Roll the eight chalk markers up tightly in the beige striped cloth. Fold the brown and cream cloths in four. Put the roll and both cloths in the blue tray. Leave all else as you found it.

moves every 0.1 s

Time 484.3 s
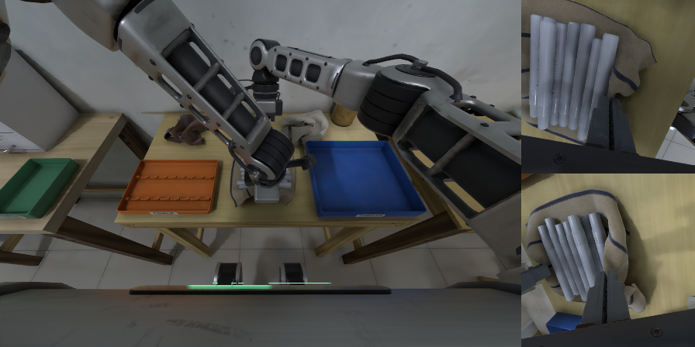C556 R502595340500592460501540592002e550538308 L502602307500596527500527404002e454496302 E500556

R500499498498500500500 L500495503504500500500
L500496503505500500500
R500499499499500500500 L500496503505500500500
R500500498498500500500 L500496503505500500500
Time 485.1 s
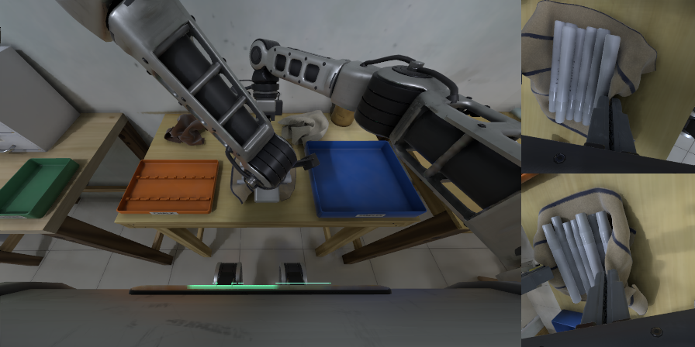C556 R502594339500590456501544590002e549538308 L502598310500592539500539408002e457493301 E500556

R500499498499500500500 L500497503503500500500
R501499498 L500497503503500500500
R500499498 L500497504
R500499497499500500500 L500497504502500500500
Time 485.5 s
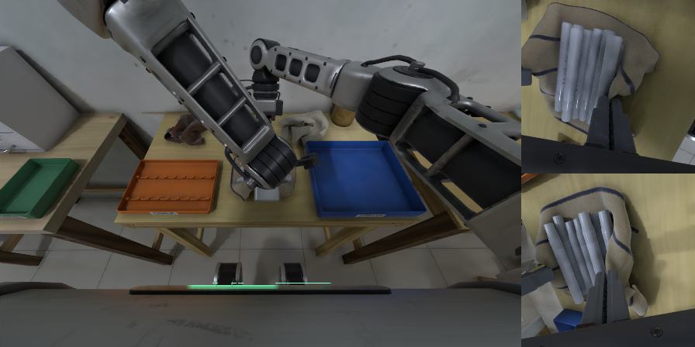C556 R502594338500589455501545589002e549538308 L502597311500590543500543410002e457492300 E500556

L500496504503500500500
R500500498 L500497503503500500500
R500499497499500500500 L500497504503500500500e497503502
R500499497 L500497504503500500500e495505504
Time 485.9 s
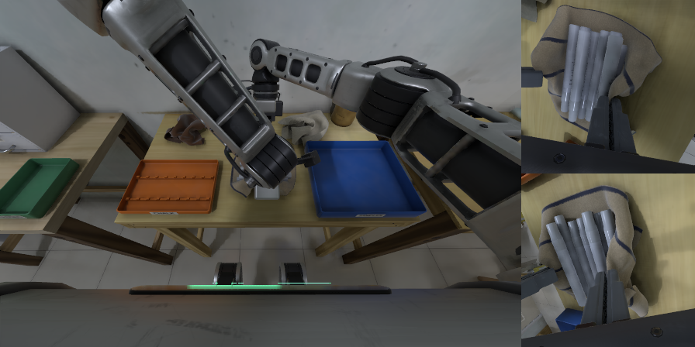C556 R502594337500589454501546589002e550538308 L502595313500589546500546411002e457492300 E500556

R500499497 L500497504503500500500e495505503
R500499497499500500500 L500498503503500500500
R500499497 L500498503503500500500
hold
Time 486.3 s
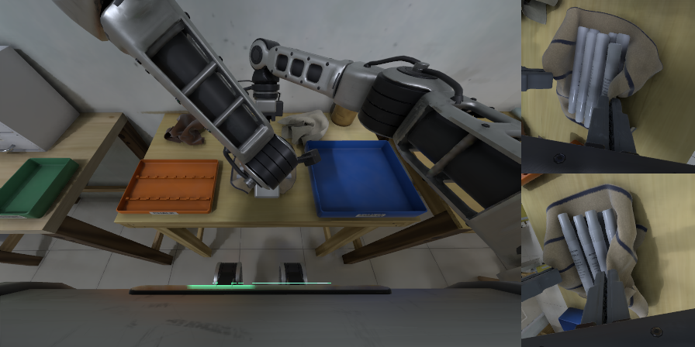C556 R502593336500588453501547588002e551538308 L502594314500587550500550413002e456493301 E500556

hold
L500500500
hold
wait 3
R500499499 L500499501
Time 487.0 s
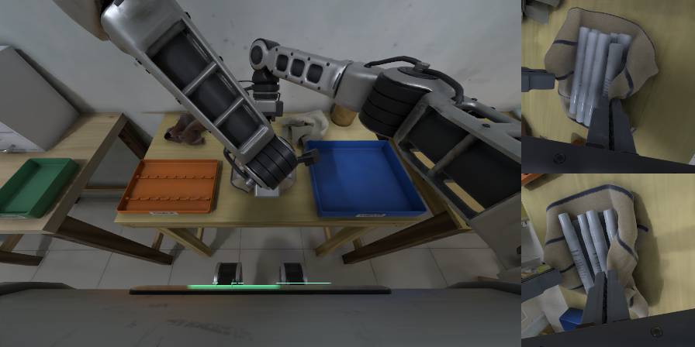C556 R502593336500588453501547588002e551538308 L502594314500586550500550414002e456493301 E500556

R500498498499500500500 L500498502
R500497498 L500497503
R500497498499500500500 L500496503
R500496498499500500500 L500496502
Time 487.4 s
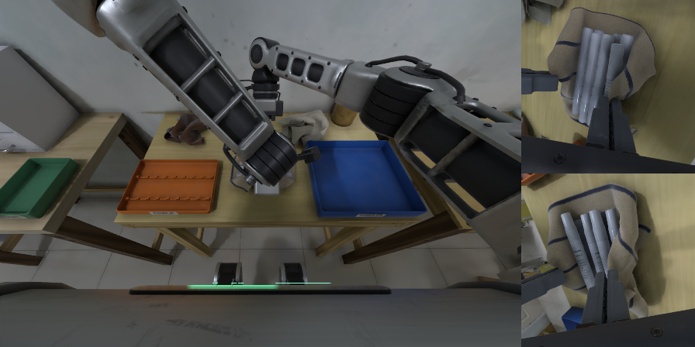C556 R502592335500588452501548588002e551538308 L502593315500587550500550413002e455492301 E500556

R500496498499500500500 L500496502
R500496498499500500500 L500496502
R500497498499500500500 L500496502
R500496499499500500500 L500495501
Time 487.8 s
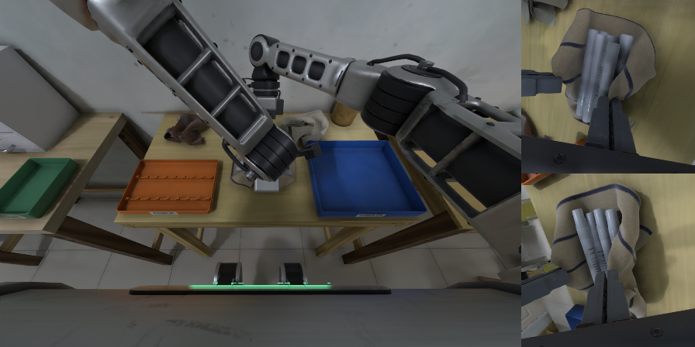C556 R502591334500587451501549587002e552538308 L502591316500586550500550414002e454491300 E500556

R500496499499500500500 L500495501
R500495499 L500495501
R500495499 L501495501
R500495499 L500494501
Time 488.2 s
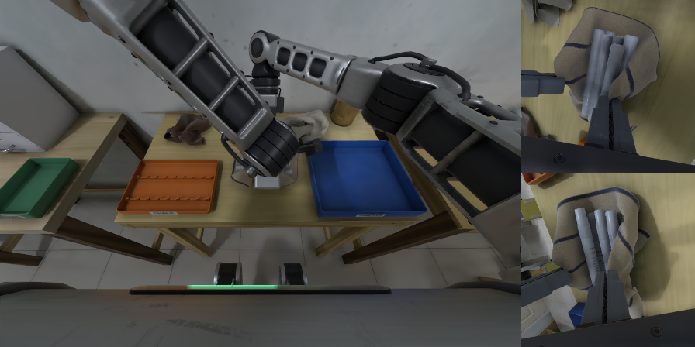C556 R502589334500587450501550587002e552537309 L502589317500586550500550414002e453490300 E500556

R500495499 L500493501
R500494499e501494501 L500493501
R500493499 L500493501
R500493499 L500493500
